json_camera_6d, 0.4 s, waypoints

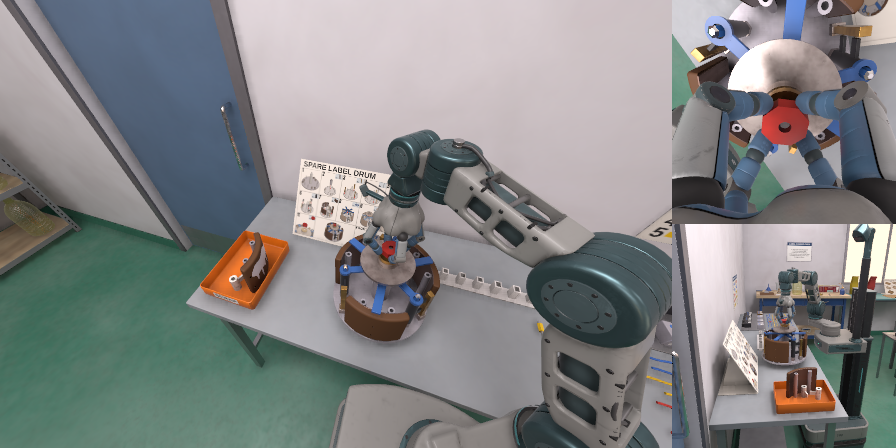R 137 62 610, 0 71 71, 100 -4 4, 38, tips 0 -28 157, 29 0 157, 0 29 157, -28 0 157. Base. Camera 740, 0 -70 -71
{"arm": {"position": [0.137, 0.062, 0.610], "rotation": [-0.054, -0.706, 0.706, 0.999, -0.039, 0.038], "gripper": 0.038, "thumb": [0.000, -0.028, 0.157], "index": [0.029, 0.000, 0.157], "middle": [0.000, 0.029, 0.157], "ring": [-0.028, 0.000, 0.157]}, "base": [0.000, 0.000, 0.000]}

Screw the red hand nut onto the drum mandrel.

{"arm": {"position": [0.137, 0.061, 0.610], "rotation": [0.403, -0.648, 0.647, 0.915, 0.287, -0.283], "gripper": 0.024, "thumb": [0.000, -0.009, 0.149], "index": [-0.001, 0.000, 0.140], "middle": [0.001, -0.002, 0.140], "ring": [0.003, 0.000, 0.140]}, "base": [0.000, 0.000, -0.001]}
